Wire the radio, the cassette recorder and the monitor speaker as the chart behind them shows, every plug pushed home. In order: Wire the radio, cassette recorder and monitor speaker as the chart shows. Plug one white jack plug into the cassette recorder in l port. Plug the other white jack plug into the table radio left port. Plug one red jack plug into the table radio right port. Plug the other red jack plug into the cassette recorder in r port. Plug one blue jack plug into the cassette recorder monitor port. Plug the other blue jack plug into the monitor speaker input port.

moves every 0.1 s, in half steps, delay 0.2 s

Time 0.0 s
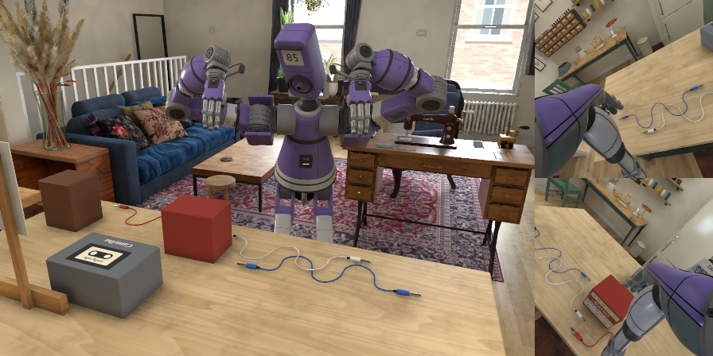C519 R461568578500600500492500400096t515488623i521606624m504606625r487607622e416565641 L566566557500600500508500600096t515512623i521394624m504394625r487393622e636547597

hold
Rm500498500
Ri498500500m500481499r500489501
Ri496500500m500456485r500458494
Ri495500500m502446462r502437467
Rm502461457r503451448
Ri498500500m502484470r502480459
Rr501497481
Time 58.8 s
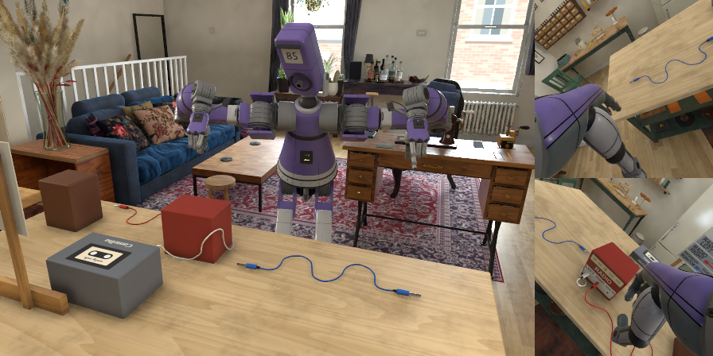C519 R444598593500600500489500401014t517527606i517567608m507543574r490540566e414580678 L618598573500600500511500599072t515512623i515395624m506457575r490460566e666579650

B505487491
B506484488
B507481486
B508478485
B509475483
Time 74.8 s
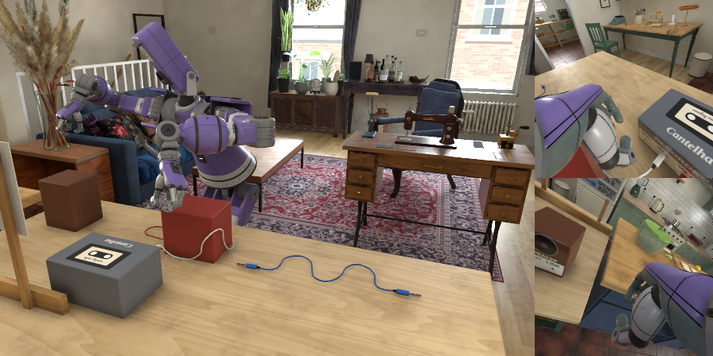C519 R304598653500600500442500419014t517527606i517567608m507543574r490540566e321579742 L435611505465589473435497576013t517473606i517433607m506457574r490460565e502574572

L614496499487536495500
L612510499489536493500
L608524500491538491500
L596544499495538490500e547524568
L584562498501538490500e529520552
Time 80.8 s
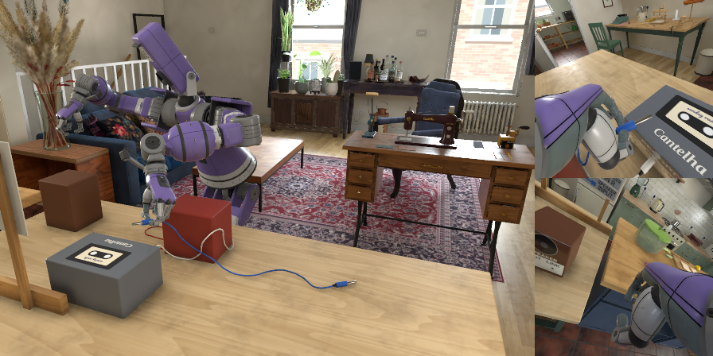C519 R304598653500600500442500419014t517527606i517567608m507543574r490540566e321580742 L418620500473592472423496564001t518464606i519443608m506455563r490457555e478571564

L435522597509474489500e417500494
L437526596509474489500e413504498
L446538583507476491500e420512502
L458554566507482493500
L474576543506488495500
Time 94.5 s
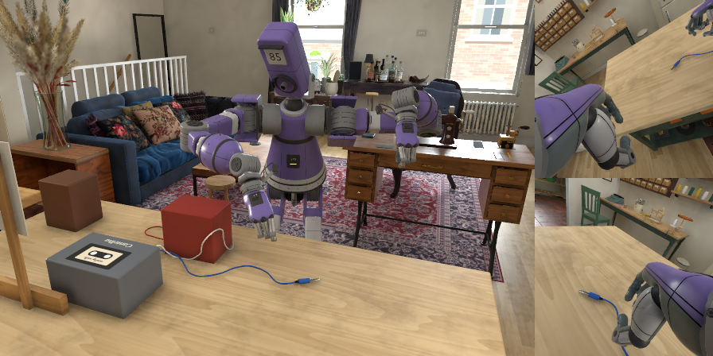C519 R509637500527596500514496401014t517527606i517567608m507543574r490540566e446584583 L605598559500600500511500599013t517473607i517433608m506457574r490460566e652580636

R549560449502496502500
R534544461500496502500
R522530474500498502500
R511516485
hold
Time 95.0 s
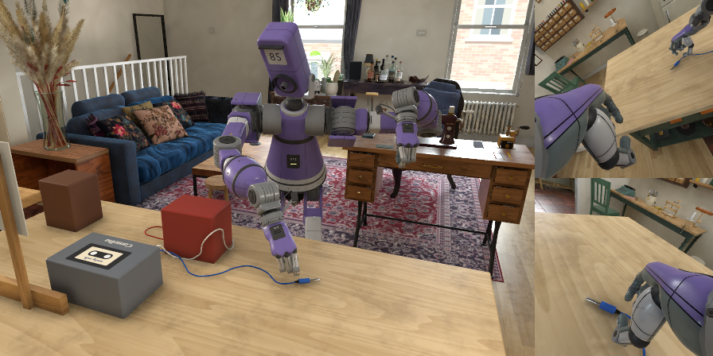C519 R521651489526596505519500402014t517527606i517567608m507543574r490540566e472593577 L605598559500600500511500599013t517473607i517433608m506457574r490460566e652580636

hold
R498500498500500500500
hold
R500500500
R502502502
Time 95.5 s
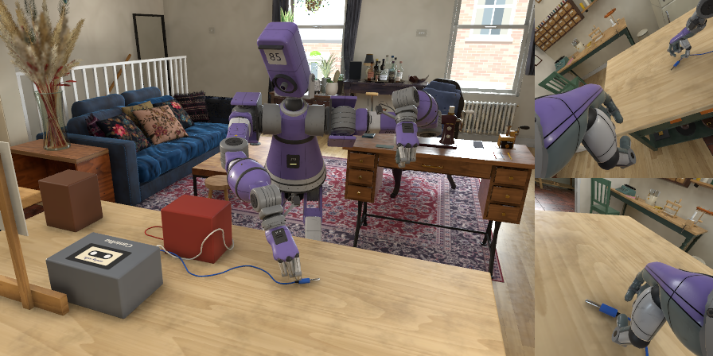C519 R521652488526597505519500402014t517527606i517567608m507543574r490540566e474594577 L605598559500600500511500599013t517473607i517433608m506457574r490460566e652580636

R510510503
R518522504500502500500
R520528504
R512526503t501503500i501497500
R506520501t501505500i501495500
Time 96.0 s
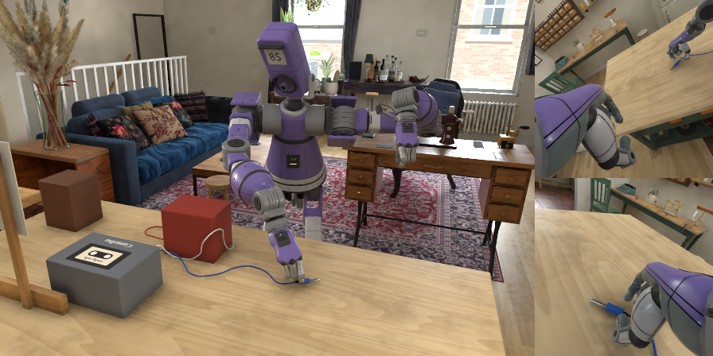C519 R524655489526597505518500402014t517527606i517567608m507543574r490540566e477596577 L605598559500600500511500599013t517473607i517433608m506457574r490460566e652580636

R502514500i501495500
R500510500t500503500i500495500
R500508500i500495500
Rt500502500i500495500
Rt500503500i501495500
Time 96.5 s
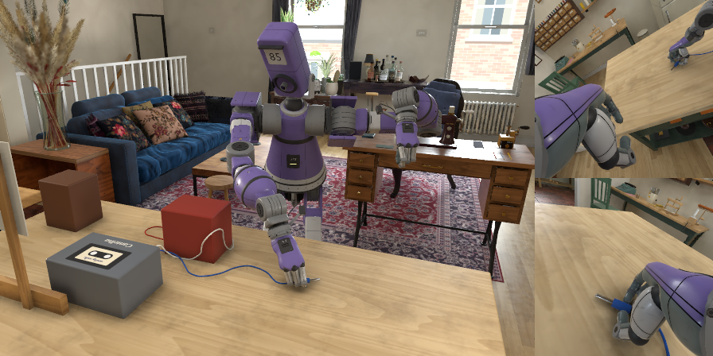C519 R525659489526597505518500402005t517532607i518560608m507543574r490540566e479598578 L605598559500600500511500599013t517473607i517433608m506457574r490460566e652580636

Rt501502498i501496498
Rt501511494i502489493m500500498r500500498
R500496500t502519488i503483487m500500497r500500497
R500488500t502520488i504482487m500500497r500500497
R498478500t502521488i504481487m500500497r500500497
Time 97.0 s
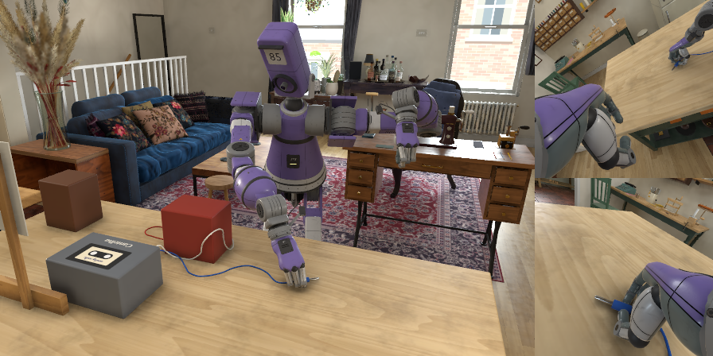C519 R525659489526597505518500402001t518534606i519556607m507543572r490540565e479598578 L605598559500600500511500599013t517473607i517433608m506457574r490460566e652580636

R498474500t503520488m500500497r500500497
R500468500m500500497r500500497
R500464500t503520488i504480487m500500497r500500497
R500476500
R500492500m500500497r500501498
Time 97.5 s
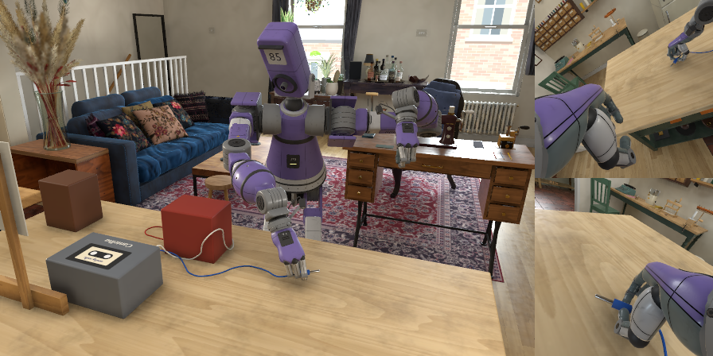C519 R525652489526597504518500402000t518535606i519557607m507543567r490540559e475594577 L605598559500600500511500599013t517473607i517433608m506457574r490460566e652580636

hold
hold
R484482500498508498500m500501498r500501499
R464462501495516494500
R442442501491522489500
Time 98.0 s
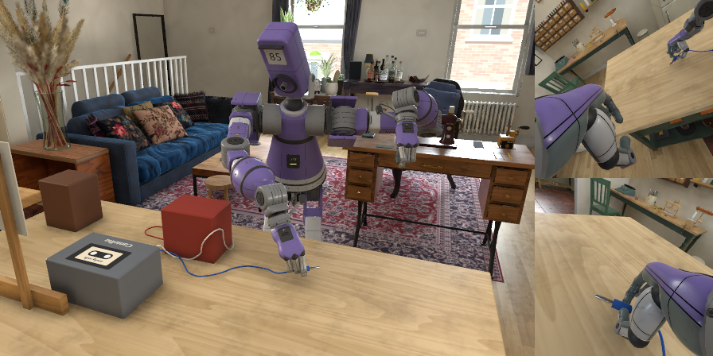C519 R524649489526596504516499401000t518535606i519556608m507544564r490542557e473592577 L605598559500600500511500599013t517473607i517433608m506457574r490460566e652580636

R430428501491528485500m500501500r499501499
R424418501490532483500
R422416501490534483500
R420414500488534483500
R420416500488534483500
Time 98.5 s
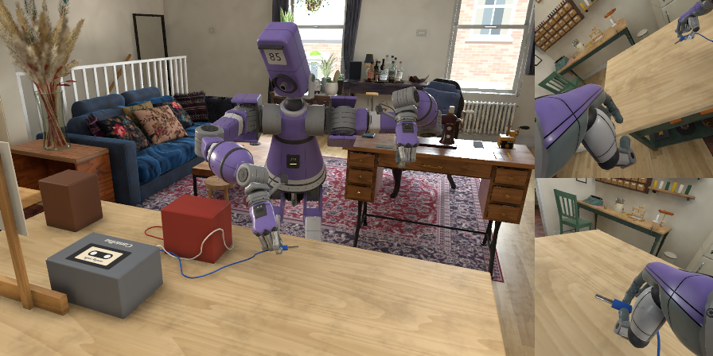C519 R508632489536593488492491401001t518535606i519556608m507545563r489543556e453584580 L605598559500600500511500599013t517473607i517433608m506457574r490460566e652580636

R420416502490534483500
R422416501491534485500
R420414502489534485500
R420416502488534483500
R420422506490534483500
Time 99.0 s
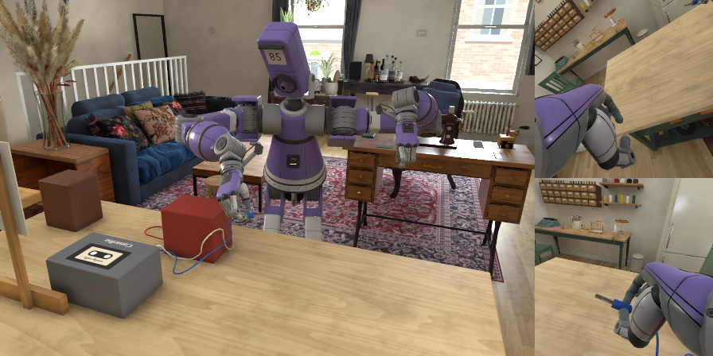C519 R485607488542583464456484412001t518535606i519556608m507545563r489543556e433575590 L605598559500600500511500599013t517473607i517433608m506457574r490460566e652580636

R417426512491534485500e465472531
R416434522493534487500
R413440532495534486500
R412446543495532484500
R408454549497534486500
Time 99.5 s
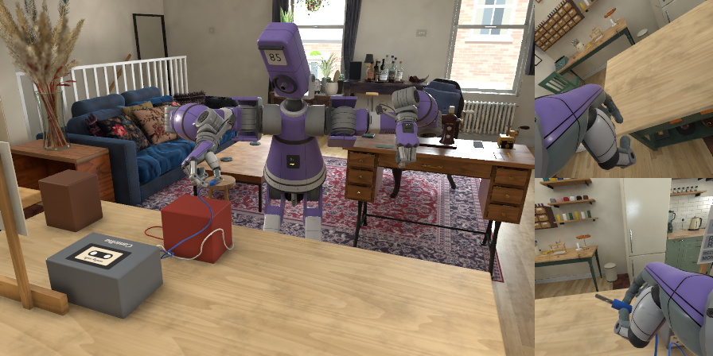C519 R464589491540574446431485429001t518535606i519556608m507545563r489543556e425570597 L605598559500600500511500599013t517473607i517433608m506457574r490460566e652580636

R406456551497534486500
R406454551497534486500
R408456551499532486500
R406456551499534486500
R406456551497534486500
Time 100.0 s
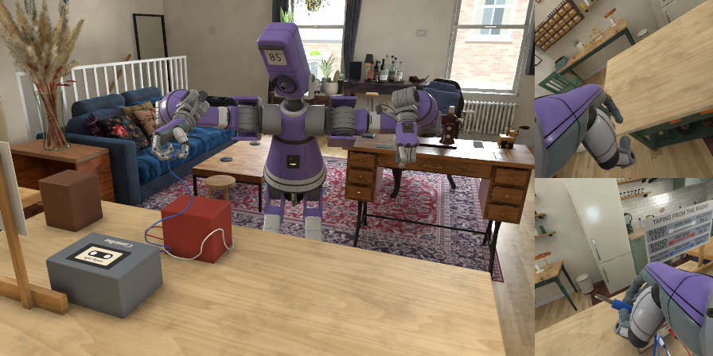C519 R436574505529566431410495458001t518535606i519556608m507545563r489543556e413567613 L605598559500600500511500599013t517473607i517433608m506457574r490460566e652580636

R408456551497534486500e482488540
R411460553499532486500e484486540
R416466550499530488500
R448480529499518492500
R481492510
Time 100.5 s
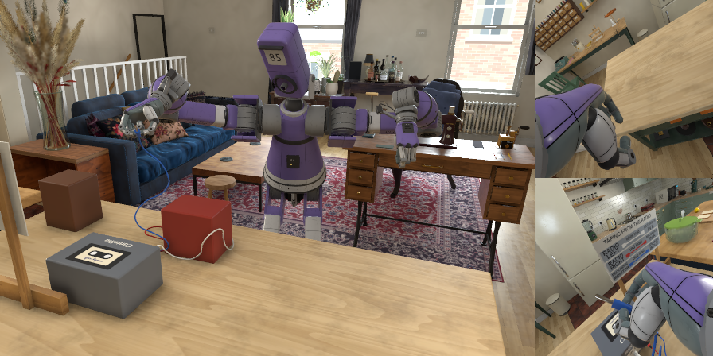C519 R412563518515561423401507486001t518535606i519556608m507545563r489543556e408565623 L605598559500600500511500599013t517473607i517433608m506457574r490460566e652580636

hold
hold
hold
R479520530506506499500
R456540562510512497500
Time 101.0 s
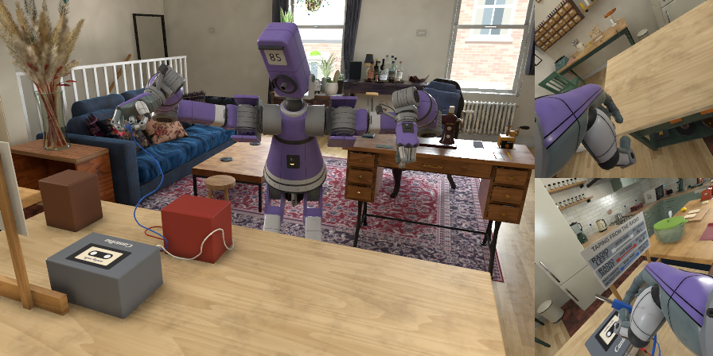C519 R409562519514561422401508489001t518535606i519556608m507545563r489543556e407565624 L605598559500600500511500599013t517473607i517433608m506457574r490460566e652580636

R447556581512512495500
R453564581510508495500
R457568580510506495500
R456570583510506495500
R456568585510508495500
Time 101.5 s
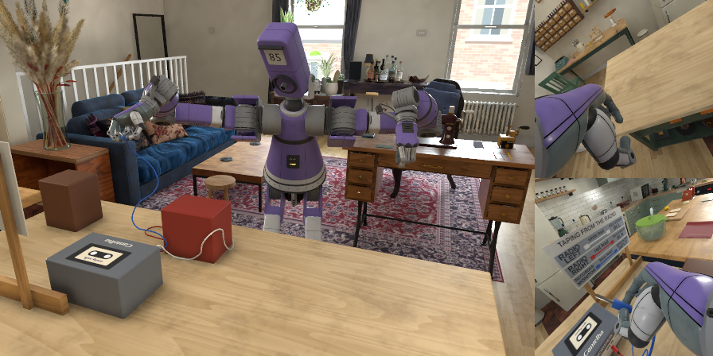C519 R397577539509567427401512499001t518535606i519556608m507545563r489543556e401573642 L605598559500600500511500599013t517473607i517433608m506457574r490460566e652580636

R456566583510508495500
R456568583510508495500
R456568583510508495500
R456570585509508493500e510526581
R458566582509506493500e515526575 Le500502498
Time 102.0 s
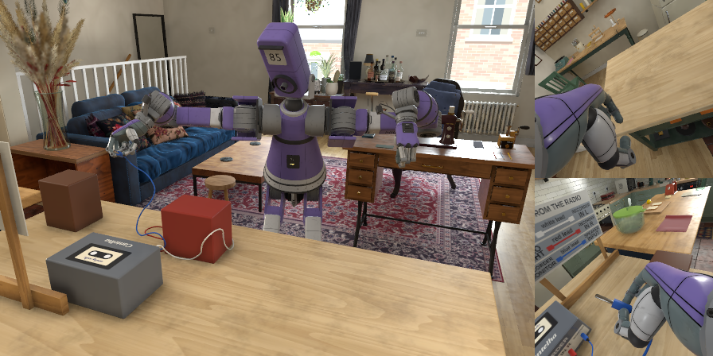C519 R385596562507573432402516508001t518535606i519556608m507545563r489543556e400580665 L605598559500600500511500599013t517473607i517433608m506457574r490460566e652580636

R456566583510506495500e521522572
R454568583510508495500e523516570
R455570581512508495500e524512558
R455572581515508493500e523512554
R457570578517508492500e520508542
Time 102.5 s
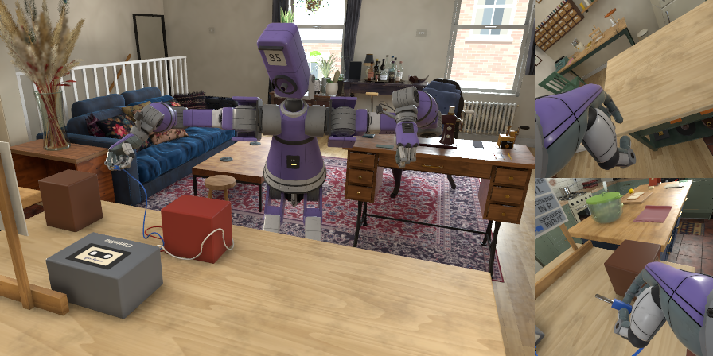C519 R373614584506578438403520516001t518535606i519556608m507545563r489543556e406586684 L605598559500600500511500599013t517473607i517433608m506457574r490460566e652581636

R459572574521508490500e515502533
R459574574523508490500e510498519
R457576574525508490500e507498511
R459576572527508489500
R460572568525506490500
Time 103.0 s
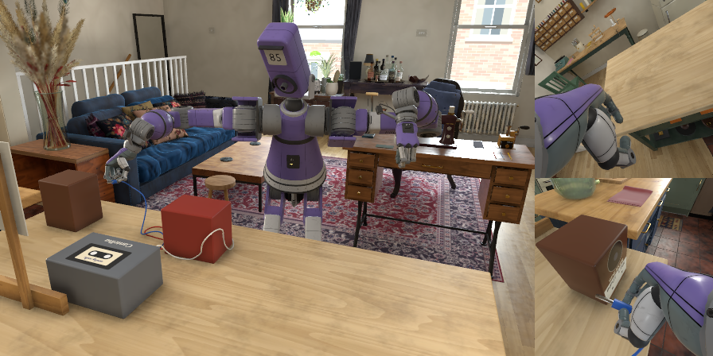C519 R361635605510588453407525527001t518535606i519556608m507545563r489543556e409586691 L605598559500600500511500599013t517473607i517433608m506457574r490460566e652580636

R464562548519506492500i505480485
R470548521514504495500
R477534494
R486522477504502500500e485502467
R492510481e494506476
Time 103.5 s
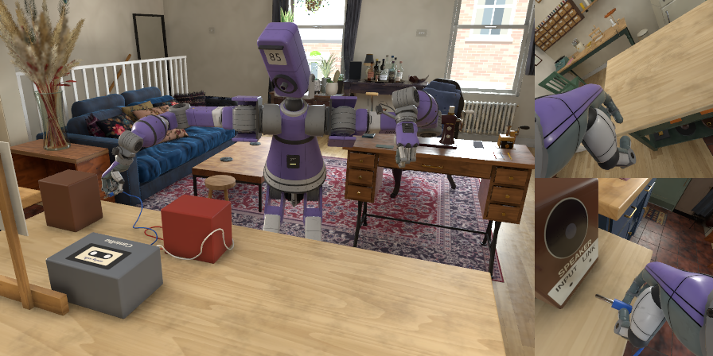C519 R353649616514593467410526534001t518535606i519556608m507545563r489543556e408585688 L605598559500600500511500599013t517473607i517433608m506457574r490460566e652580636

hold
hold
hold
R497500486
R493500473498502500500
